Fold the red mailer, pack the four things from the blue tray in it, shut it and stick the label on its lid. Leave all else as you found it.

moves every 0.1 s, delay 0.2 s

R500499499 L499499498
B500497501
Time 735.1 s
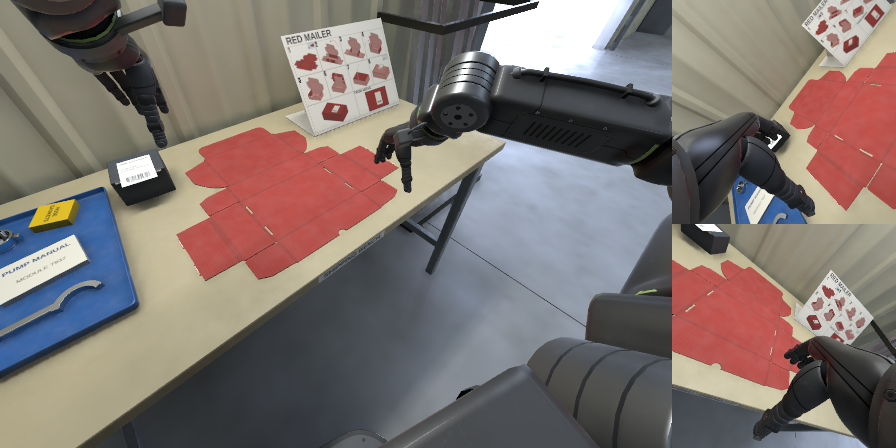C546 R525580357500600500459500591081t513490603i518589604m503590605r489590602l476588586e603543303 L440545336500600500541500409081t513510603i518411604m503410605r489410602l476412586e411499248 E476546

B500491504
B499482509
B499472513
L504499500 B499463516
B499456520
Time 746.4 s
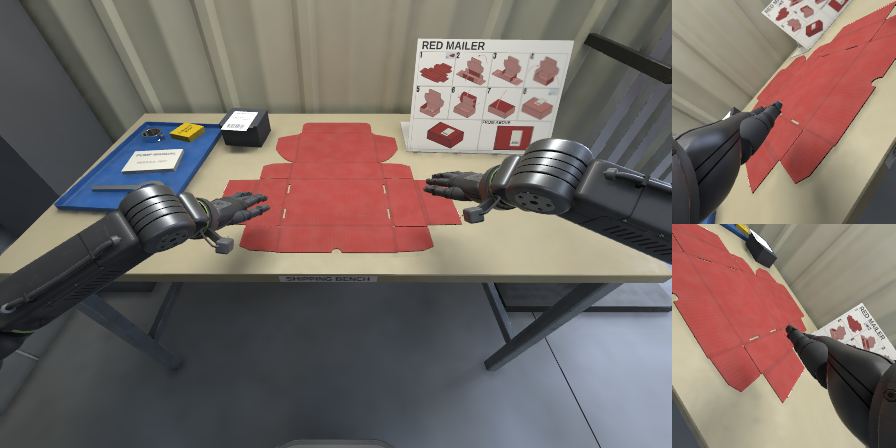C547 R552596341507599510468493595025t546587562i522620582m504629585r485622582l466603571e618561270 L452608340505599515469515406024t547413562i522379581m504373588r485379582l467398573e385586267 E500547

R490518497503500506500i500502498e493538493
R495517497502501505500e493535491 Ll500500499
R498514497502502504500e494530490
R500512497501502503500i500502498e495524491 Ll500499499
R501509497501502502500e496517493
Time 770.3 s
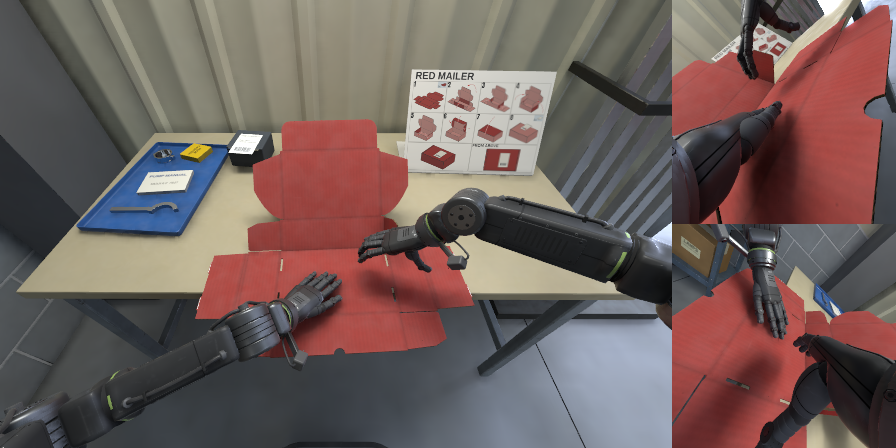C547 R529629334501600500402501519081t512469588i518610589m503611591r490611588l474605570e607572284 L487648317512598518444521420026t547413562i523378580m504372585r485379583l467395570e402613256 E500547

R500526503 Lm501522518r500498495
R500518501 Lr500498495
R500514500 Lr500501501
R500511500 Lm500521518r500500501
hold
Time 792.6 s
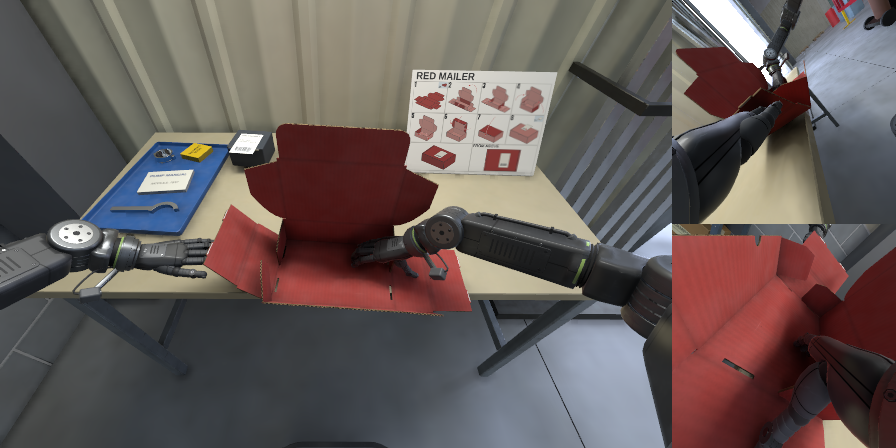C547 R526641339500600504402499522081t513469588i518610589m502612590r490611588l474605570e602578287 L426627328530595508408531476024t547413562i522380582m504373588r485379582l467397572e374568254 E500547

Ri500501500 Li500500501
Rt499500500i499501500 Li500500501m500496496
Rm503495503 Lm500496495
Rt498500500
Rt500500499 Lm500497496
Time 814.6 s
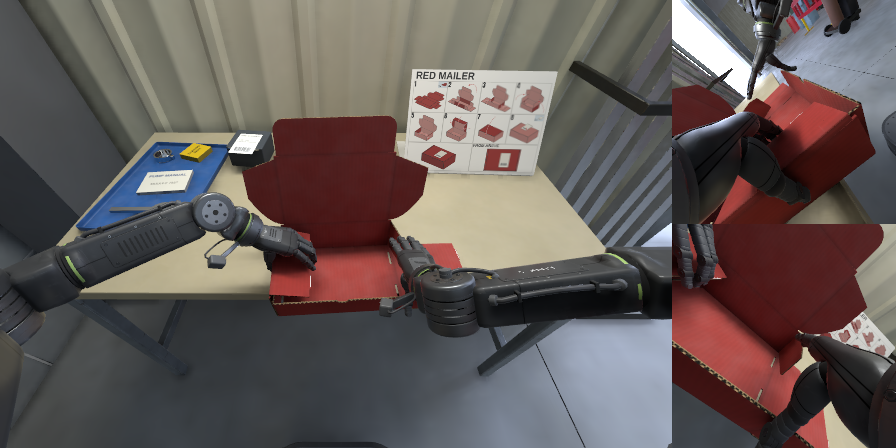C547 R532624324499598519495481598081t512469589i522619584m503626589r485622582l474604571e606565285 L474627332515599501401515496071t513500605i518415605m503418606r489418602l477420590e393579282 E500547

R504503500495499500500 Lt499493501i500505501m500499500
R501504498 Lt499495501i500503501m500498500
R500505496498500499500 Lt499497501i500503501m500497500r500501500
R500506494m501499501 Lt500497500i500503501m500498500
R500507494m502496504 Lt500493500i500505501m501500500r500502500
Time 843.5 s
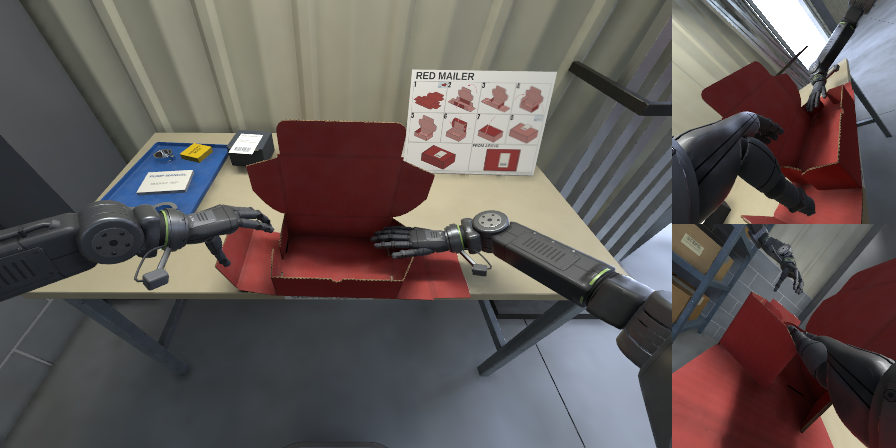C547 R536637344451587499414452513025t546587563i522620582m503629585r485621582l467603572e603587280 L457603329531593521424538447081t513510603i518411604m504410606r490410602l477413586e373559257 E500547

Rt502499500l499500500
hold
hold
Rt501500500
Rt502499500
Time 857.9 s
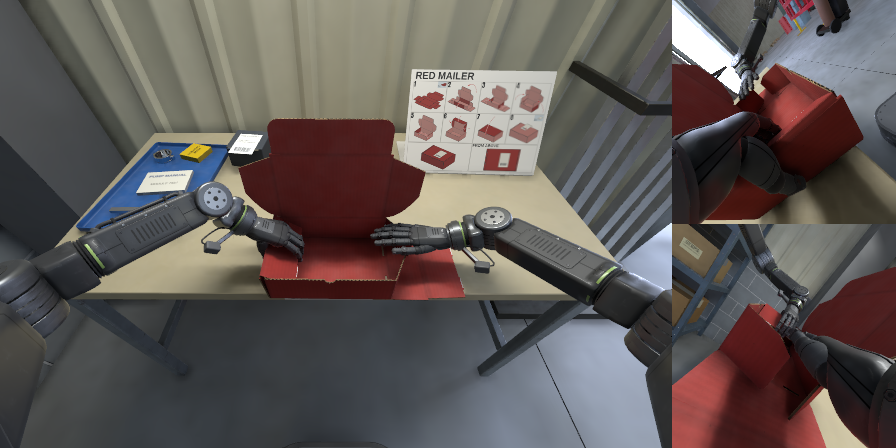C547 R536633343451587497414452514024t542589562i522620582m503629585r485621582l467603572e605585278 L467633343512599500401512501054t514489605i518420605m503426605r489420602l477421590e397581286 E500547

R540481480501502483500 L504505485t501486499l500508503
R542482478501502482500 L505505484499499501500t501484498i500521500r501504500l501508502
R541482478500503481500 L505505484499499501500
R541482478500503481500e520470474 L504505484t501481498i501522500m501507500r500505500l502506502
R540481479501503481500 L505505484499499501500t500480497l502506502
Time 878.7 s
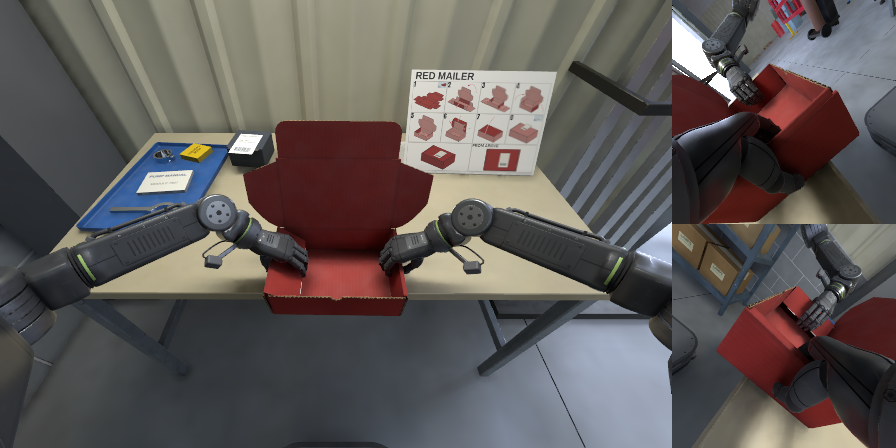C547 R532633333487599502401487499008t513533601i517553604m504554603r490553601l477557592e607577281 L470633334510600499401510506050t513487605i517421605m503428605r489423602l477422591e394581284 E500547

R497500499500500505500t504526486l500494500
R497499499500500505500t504526486r500496499
R497499499500500505500m500495498 Lr500503500l499501500
R497499499500500504500t504527485i499484492l501497499
hold
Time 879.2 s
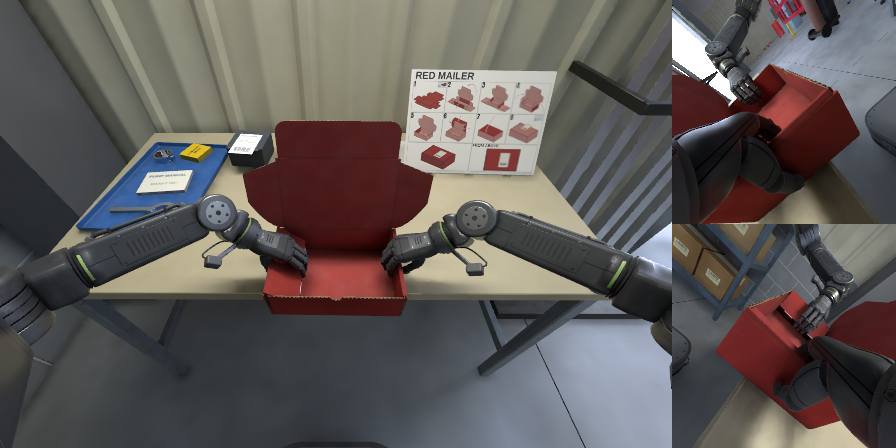C547 R531633333481598502402481499004t513533601i518549604m504550603r490550601l476552592e608579279 L470633333510600500401510506050t513487605i518422605m504428605r489423602l477423591e394581283 E500547

Rt504528484m500496498
hold
Rl500499500
hold
Rt501526486m500498499
R498502498500500498500t500522490i492487494m500499500r500498500l501500500e499495504
R498505499500500494500t500519492i492488494m501500500r500499500e496496507
R498507499500500492500t500517493i494489495e495496508
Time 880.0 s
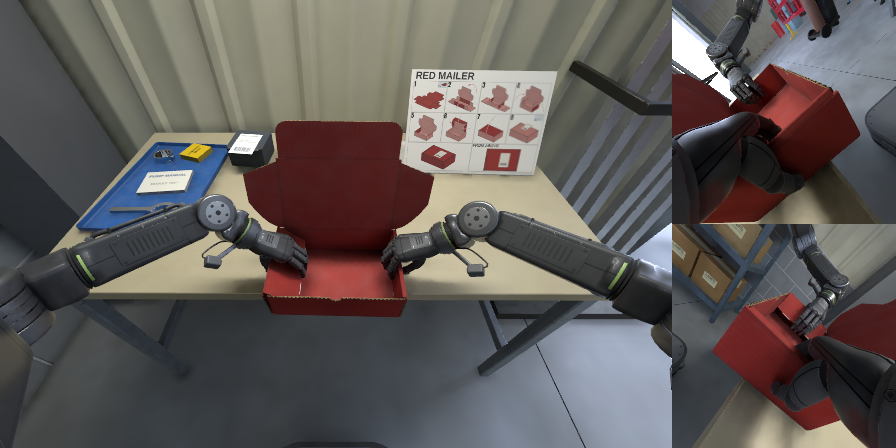C547 R531632333478598502402478500004t515532602i524547604m503549603r490549601l478551591e608579278 L470633333510599500401510506050t513487605i518422605m504428605r489423602l477423591e394581283 E500547

R498509500500500492500t501515494i499491496r500498499e495496508
R499510501500500492500t501513495i500492497m500499500l500501500e494498508
R499511501m499500500
R499511500t501512496i500492497l499500500
R500511499i500493497l499500500
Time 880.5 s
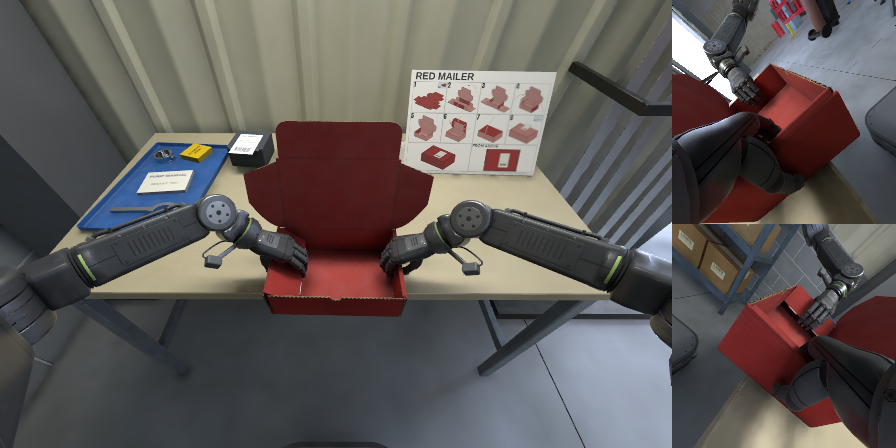C547 R532634333490599502401490500005t513533602i517549604m504550604r490550601l478551592e607576282 L470633334510599499401510506050t512487605i518422605m504428605r489423602l477423591e395581284 E500547

R500510499
R500510499500500501500r500499500
hold
hold
Ri500494499 Lt502481497i500519500m500505500
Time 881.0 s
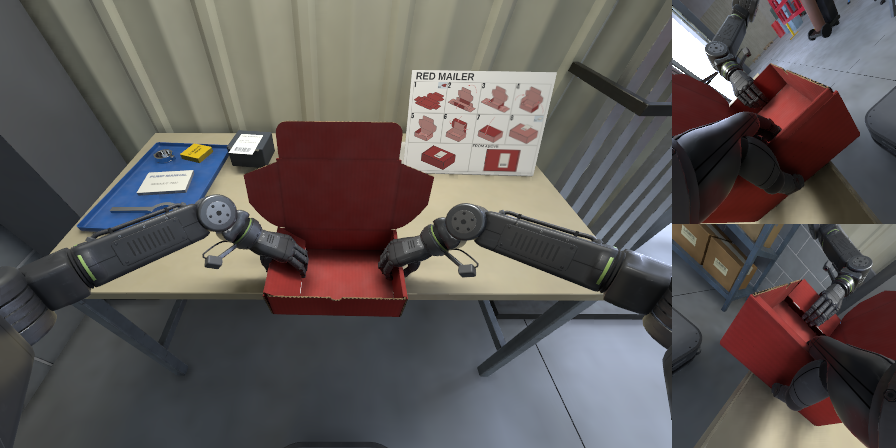C547 R532637334492600502400492499005t513532602i517549603m503551604r490549601l477552592e606577282 L470633334510599500401510506050t512487605i518422605m504428605r489423602l477423591e395581284 E500547

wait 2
Ri500494498
hold
Lt501485498i500514500m500504499r500502500
L503500499500499500500t500495500i500505501m500501500r500501500l499500500
L505497499500498499500t500501500i500499500m500499500r500499500l500499500
L505495499499497498500t500501500i500499500m500499500r500499500
L505493499499497498500t500501500i500499500m500498500r500498500l500498499
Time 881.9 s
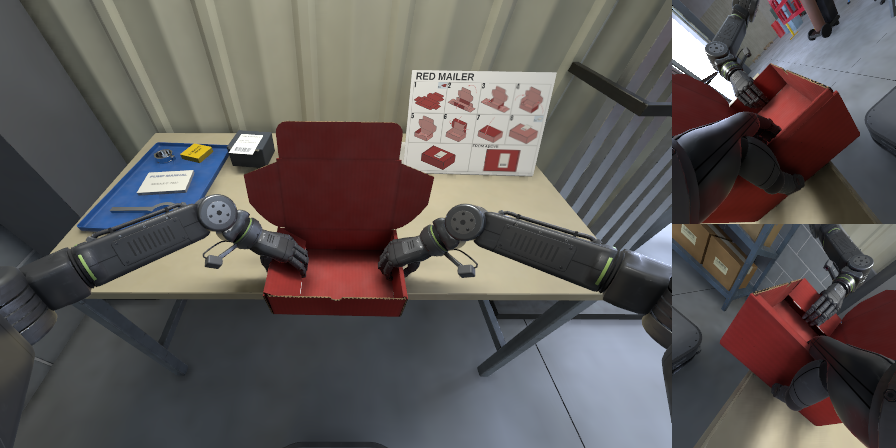C547 R532637334492600502400492500006t513531603i517549604m503551604r490549601l477552592e606578282 L470633334510600500401510506051t513488605i518421605m504427606r489422602l477423591e395581284 E500547

L504492500500497496500i500499500m500498500r500498500
L502490501500497493500t501504500i500497500m500495499r500495500l500497499
L500488501500496490500t501512500i500492499m500489499r500489500l500494497
L499486501500495488500t501514499m500488499r501489499l500493496
L498485501501494485500t501513498m500492499r501495500l499495497
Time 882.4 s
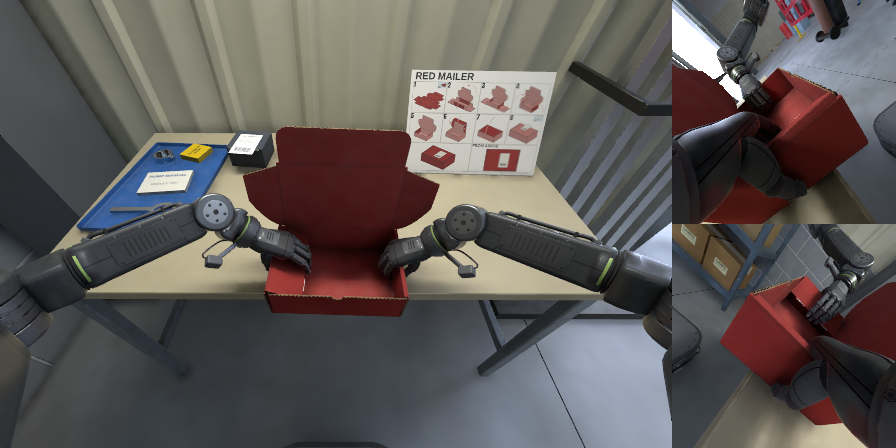C547 R532637334492600502400492499005t513532602i517549604m503551604r490549601l477552592e606578282 L472630334516599499401516502064t512495605i518416604m504422606r489418602l477419589e393581283 E500547

R500507499 L498484501501494483500t500508498m499500500r500501500l499498499
L497485501501495481500i500501500m500503500r500504500l499500500
L496486501501497481500t500492502i500510503r500506500l500504502e494509486
L497489501501497482500t500487503i500510503r500509500
L498491501501497483500t500486504i500509503m500501501r500502501
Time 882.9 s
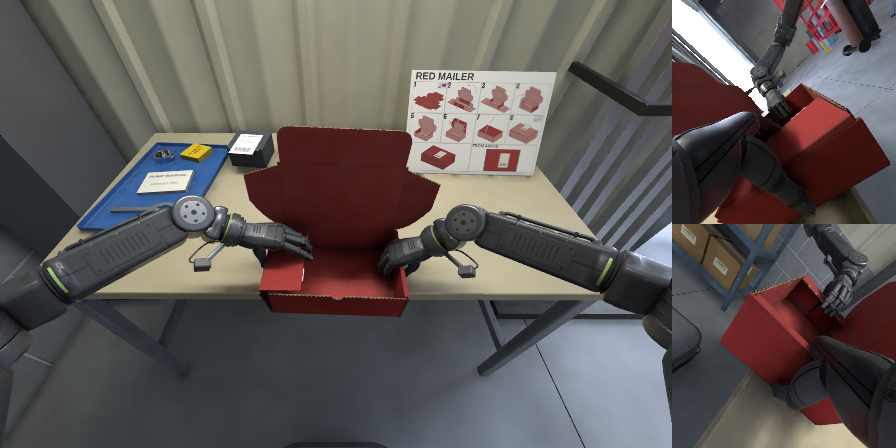C547 R532637334492600503400492499005t513532602i517549604m503551604r490549601l477552592e606578282 L472623334538592503408539494081t513512603i518409603m503414605r489410602l477415587e389584276 E500547

Lt499485504r500503501
L499498501t500483504i499509502
L500500501500499498500t502483504i499510502m500503500
L501500500t502482504i499510502r499504501
Lt502481504
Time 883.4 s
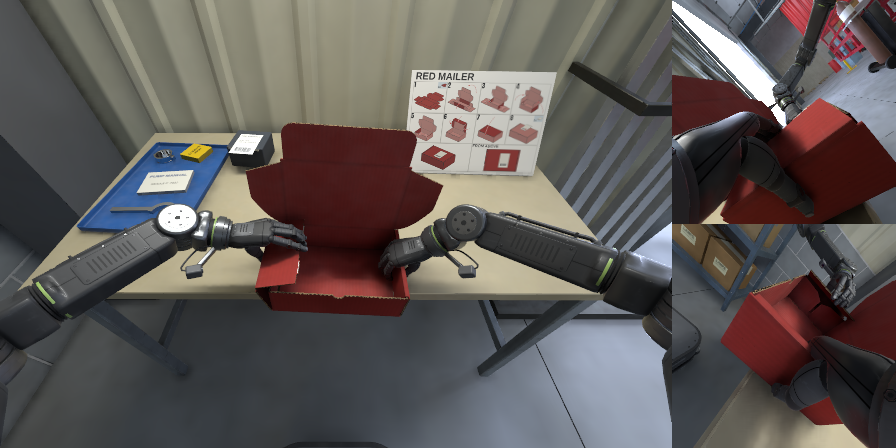C547 R532637334491600503400491499005t513532602i517549604m503551604r490549601l477552592e606578282 L471619335556582505418557492081t512510603i518412605m504414606r490411602l477420590e388588272 E500547

L502500500t500499500i500493498m500493500r500493498l499494497
Lt501500500i502486494m500484496r498484493l498493496
Li502490496m500483496r497484493l497495497
Lt500499500i503493496m500483494r497484492l497495497
Li502493496m500486494r498486491l497495497
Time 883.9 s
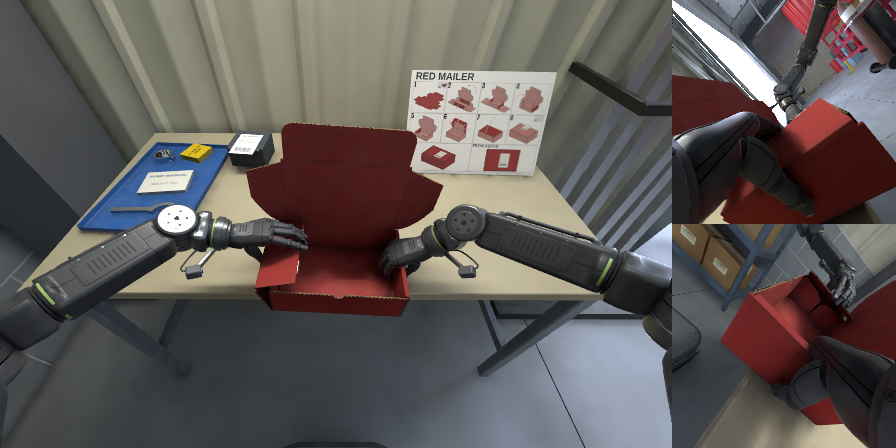C547 R532637334491600503400491499005t513532602i517549604m503551604r490549601l477552592e606578282 L471619335557582505419557492081t512511603i519407603m504409605r490405600l477416588e388588271 E500547

Li501493496m500488495r500489492
Lt500498501i500493496m500492496r500493494l498495497
Li500493496m500494497l498495497
Li500494496m500494497l499495497
Li501494496l499495496
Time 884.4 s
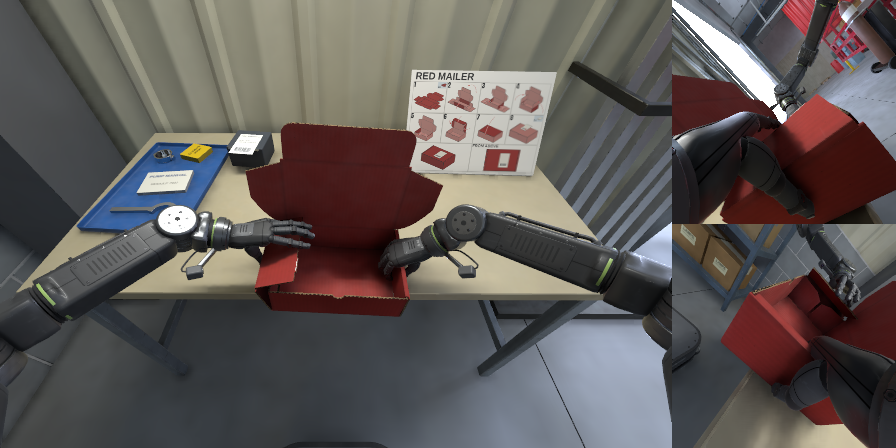C547 R532637334491600503400491499005t513532602i517549604m503551604r490549601l477552592e606578282 L472619335557582506419558492081t512512603i521399599m503386597r487384587l474413586e388588271 E500547

Li501494495m501495497l499495496
Li501494495l498495496
Li500494495
Li500494495l498496496
Li500494495l499496496
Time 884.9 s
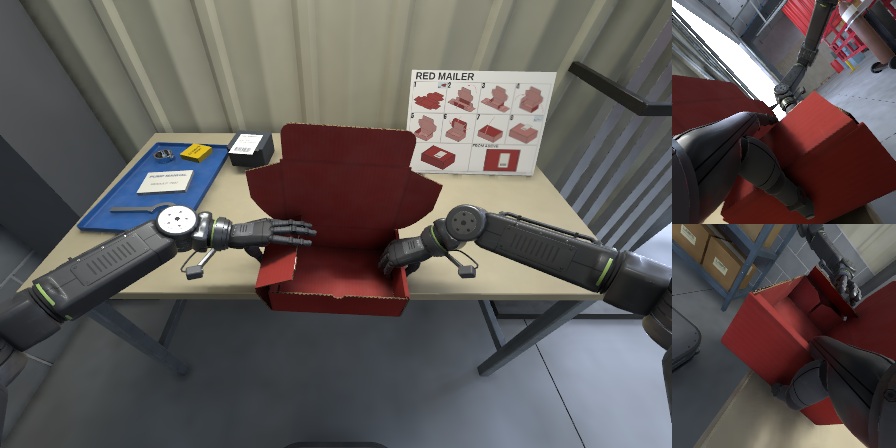C547 R532637334491600503400491499005t513532602i517549604m503551604r490549601l477552592e606578282 L472619335557582506419558492081t512512603i522392594m504378592r487383586l472407582e388588271 E500547

R499506499499500500500 L500499500500500499500t501498501i497518512m499535513r502531516l505510507
R499506499499500498500 L498498500500500495500t501490503i496528517m499535514r502533516l506512508
R499506499499500497500 L497497500501500492500t501475504i496531515m499532509
R499506499499500496500 L496497499501500490500t501472504i498522508m500514502r501510504
R499505499499500496500 L496497500501500490500t502468504i499513504m500508501r499506502l500502501
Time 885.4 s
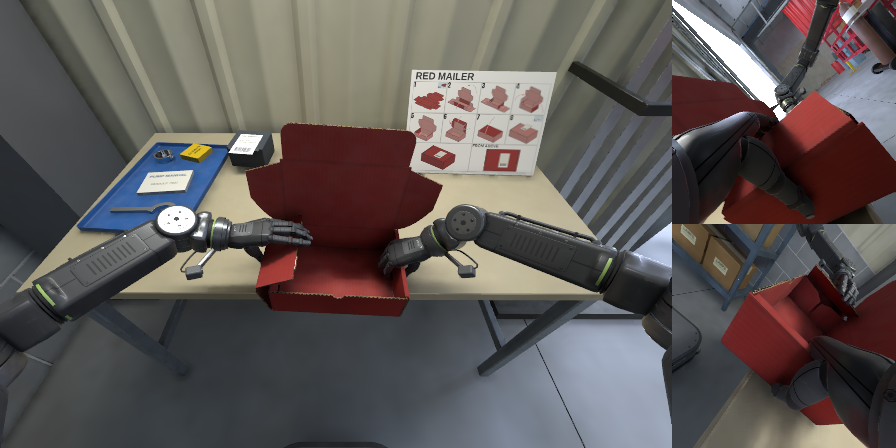C547 R532637334492600502400492500005t513532602i517549604m503551604r490550601l477552592e606578282 L471619335559581506420559492081t512511603i519401600m503404604r489405599l475411585e388589271 E500547

R499505499499500496500 L497497500501500489500i500510503m500505500r499504501l500502501
R499504499500500496500 L499497499501500490500t503471504i500507502r499502500
Lt503477504i500502501m500504500e505511496
L504498498t503479503i500501500m500504500r500501500
Lt501513497i500496498m500497499r501500500l500497499
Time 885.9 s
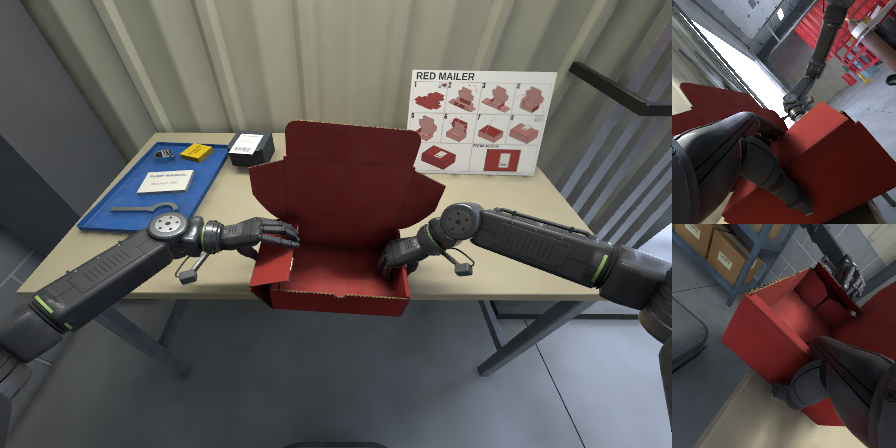C547 R532637334499600502400499500006t514532603i517549604m503551604r490549601l477552592e605576284 L469617334570571507429570493081t511509604i518415606m503415606r489414602l477417588e389592268 E500547

L504498499t500519496
Rt501516494i500492498m500497500 L504499499500500500500t500519496
L504500499500500501500t500510497
Lm500499500
L503500499500500501500t501500500
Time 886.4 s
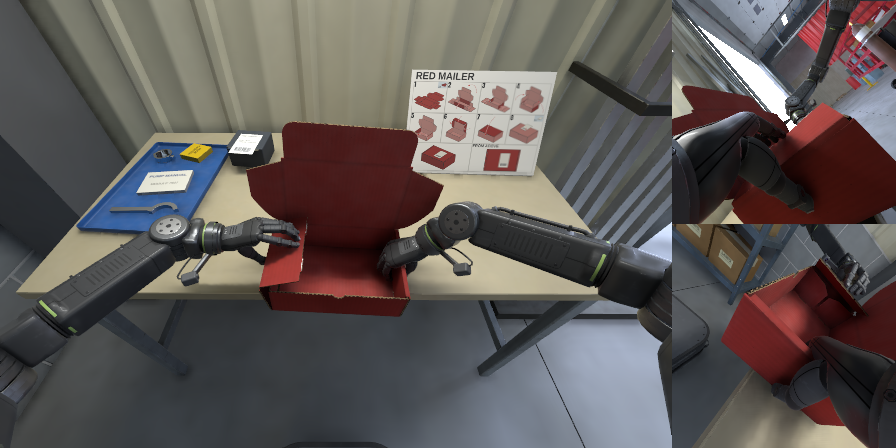C547 R532637334500600502400500500005t513532603i517549604m503550604r490549601l477552592e605576284 L470616334572569507431572493081t512510603i518418606m503415605r490414602l477416588e390594267 E500547

Lt501497501
Lt500495502
Lt500493502
Lt500492503
Lt501492502
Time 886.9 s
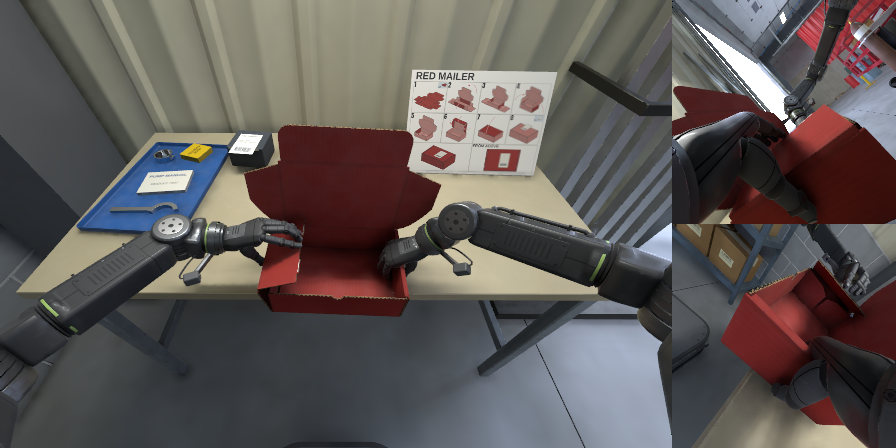C547 R532637334500600502400500500005t513532603i518549605m503550604r490549601l477552592e605576284 L471616334571570507430571493081t513515602i518418606m503414605r490414602l477416588e390594267 E500547

Lt501492502
Lt501493502
Lt501494502
Lt501494501
hold
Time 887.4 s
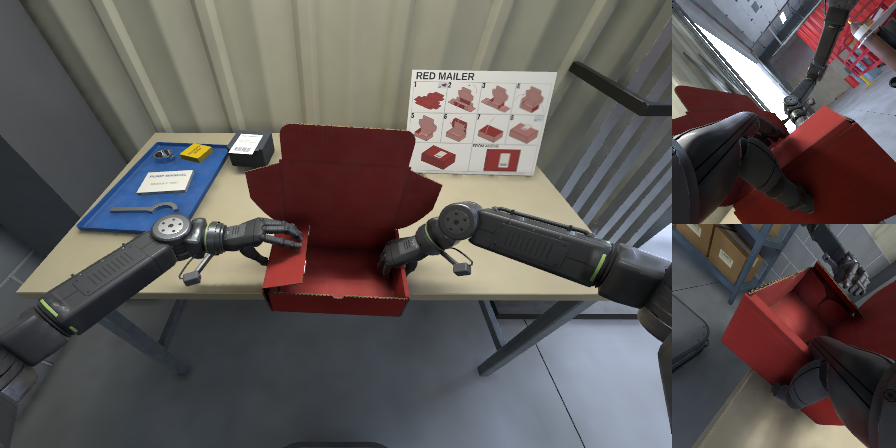C547 R532637334500600502400500500005t513532603i518549605m503550604r490549601l477552592e605576284 L471616334571571507430571493080t513508604i518418606m503414605r490414602l477416588e390594267 E500547

Lt500495501
Lm500502500r500502500l499502501
L502501499499500503500t500498501i500502499m500508500r500507500l500506503
L504503499499500507500t500499500i500507499m500513500r500512500l500511504
L505505499499500511500m500512500r500512500l500505502
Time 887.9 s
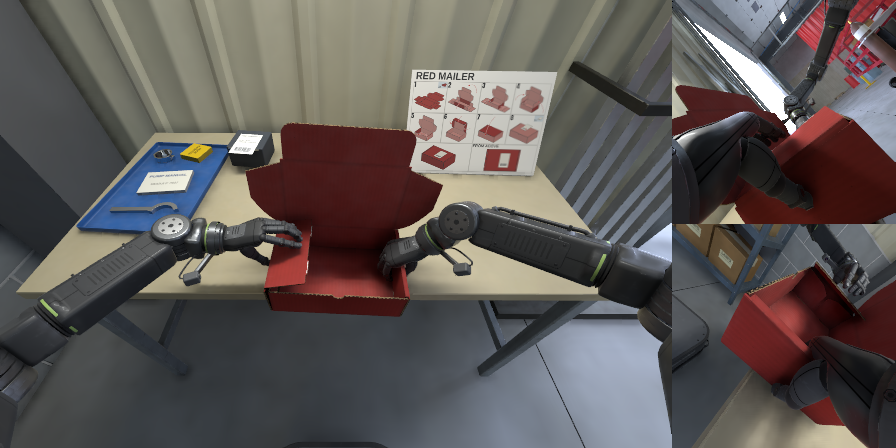C547 R532637334500600502400500500005t513532603i518549605m503550604r490549601l477552592e605576284 L471616334571571507430571493078t513506604i518417606m503415605r490414602l477416588e390594267 E500547

L505505500499500514500i500504498m500505500r500505500l500503501
L505506500499501517500t500497501i500502499r500503500l500501500
L505506500499502518500t501489502i500499500m500501500
L504507500499502520500i500498501
L504506500499502521500t500489501i500500501m500504500r500502500l500502500
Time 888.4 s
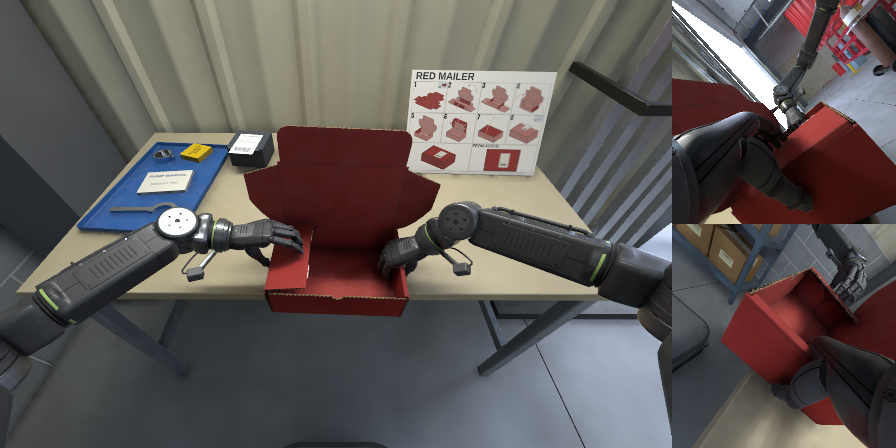C547 R532637334500600502400500500005t513532603i518549605m503550604r490549601l477552592e605576284 L472619334557582505419557492069t512507604i518425605m503427605r490427602l477425592e389589271 E500547

L503505500498503522500t500494500
L503505499499503522500m500504500
L502506499499503522500r500501500l499501500
L502506500499502522500t499496500i500502499m500503500r500502500l499502500
L502507500499502522500
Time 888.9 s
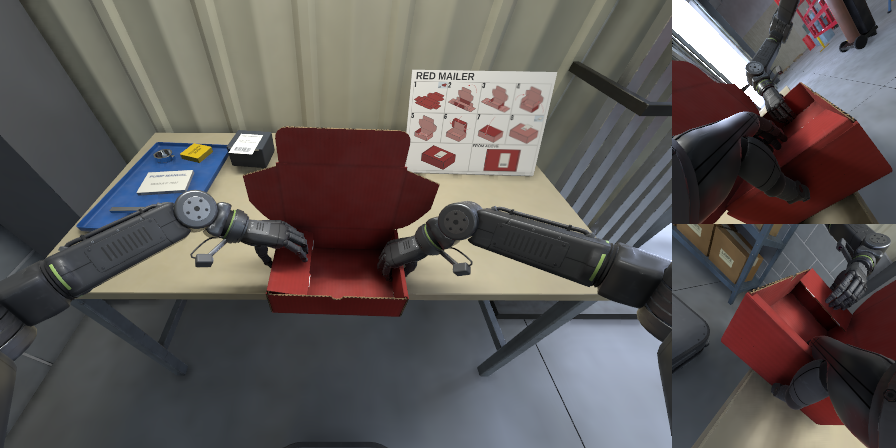C547 R532637334500600502400501500005t513532603i518549605m503550604r490549601l477552592e605576284 L473623334528596501404528495059t513499605i517425606m503430605r490429602l477428592e391582279 E500547

L503507500500503522500t500494500m500501500r500502500l500502500
L503508499500503520500i500501500e516488520
L503508500500503519500t501493500i500503500m500503500r500504500l500503500
L502508500500502517500t500493500i500504500m500504500r500504500l500503500
R500504498499500502500i499491496m501497498 L502509500501501515500t500491500i500505500m500505500r500504500l500503500
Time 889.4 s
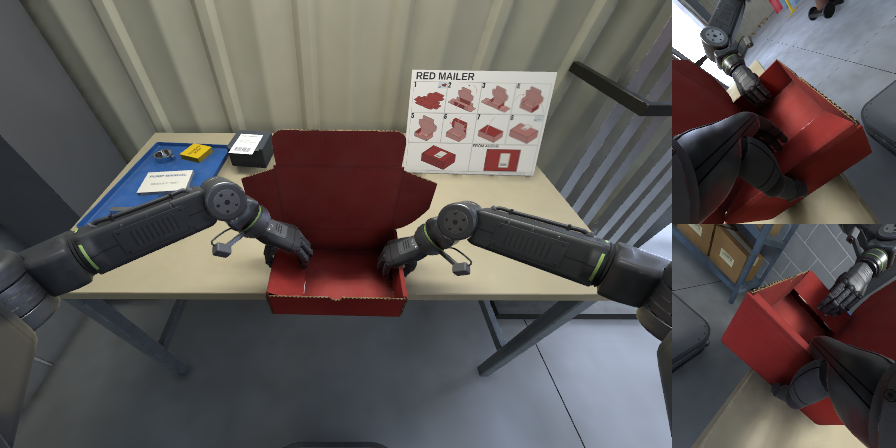C547 R532637334501600502400501500005t513532603i518549605m503550604r490549601l477552592e605576284 L473626334494600500400494499053t512495605i517427605m503432605r490432602l477431592e397577287 E500547

L502507499501500510500t500490500i500505500r500503500l500503500
L502505499500500505500t500488500m500503500
L502503499t500486500i500503500
R501504499 Lt500490500i500500499m500501500
Lt500493500i500498500
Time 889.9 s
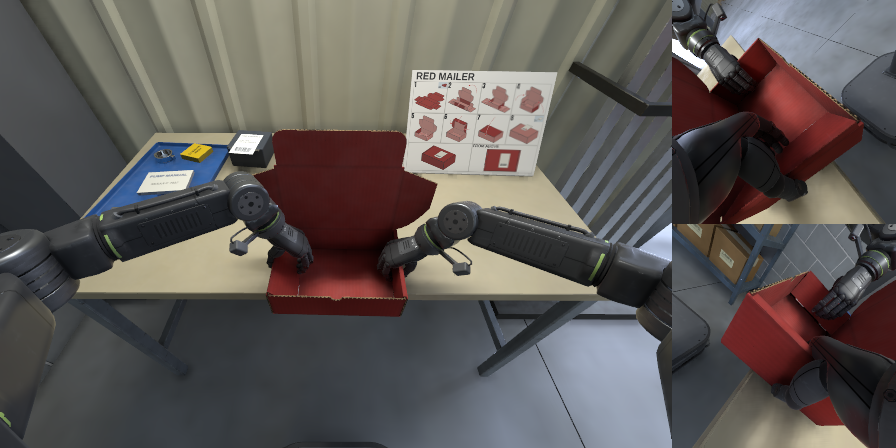C547 R532637334501600502400501500005t513531603i517548604m504549603r490549601l477552592e605576284 L472629334474597501403474500047t513494604i517434605m503436605r490437602l477435592e402574293 E500547

L503503499
L501505499500501501500t500482499i500504500m500504499
L499507498500501503500t500480498i500506499
L498510498t500479498i500506499
L499511498499500500500m500504499
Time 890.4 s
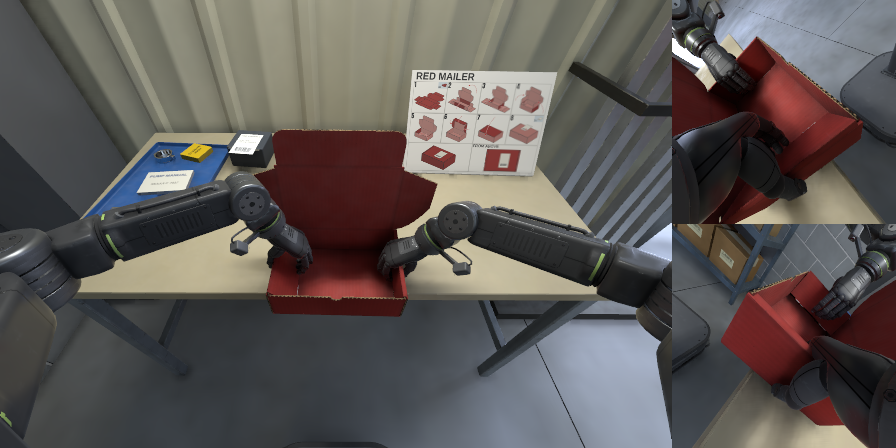C547 R532637334501600502400501500005t513532603i517548604m504549603r490549601l477552592e605576284 L472629334473596501404473501043t513492604i517435605m503437605r490437602l477435592e402574293 E500547

Rt502516493i500492497m500499499 L500510498499500497500i500502500m500504499
L500508499500500494500t501486498i500502500
L499508499500500492500t502486498i500502500m500503499
L498508499499500490500t502482496i500506499m500505499
L497507499499500488500t502477494i500511498m501511499r500506500l500506500
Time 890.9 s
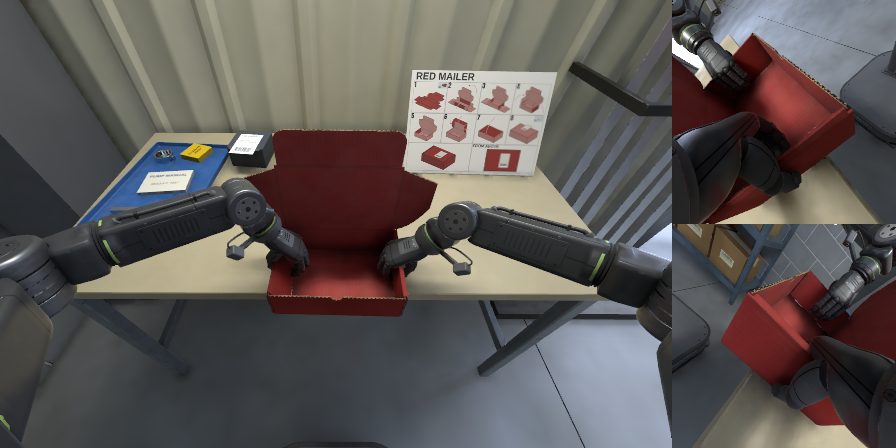C547 R532637334501600502400501500005t513532603i517548604m504550603r490549601l477552592e605576284 L470632334476597501403476501029t512483603i517441604m503441604r490437602l477435592e401575291 E500547

L497506499500500487500t502477493i500511497m501512498r500510500l500510500
L496504499500500486500t502476492i500510497m500512497r500510500l500509500
L496502499500500484500t503475491i500510497m500511497r500507500l500507500
L496500499499500484500t503474491i499510497m500512496r500504500l500504500
L496500499499500485500t503475491i499511497m501513496r500506498l500503500
